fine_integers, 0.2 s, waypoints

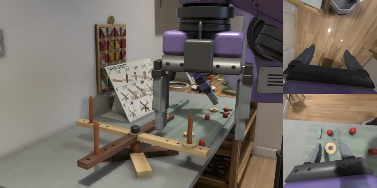R 74 -701 68, -57 5 -82, 9 100 0, 56. L 260 500 354, 0 0 -100, -98 21 0, 94. Base. Camera 295 887 490, 11 -96 -24, -99 -11 0
7351,-70069,6809,-1082,-25272,-400,5580,26034,49981,35398,-19710,24414,30,9400,0,0,0

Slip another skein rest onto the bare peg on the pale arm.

7434,-70187,4798,-1078,-25270,-384,5580,26049,50002,35386,-19648,24491,20,9400,2,-4,5
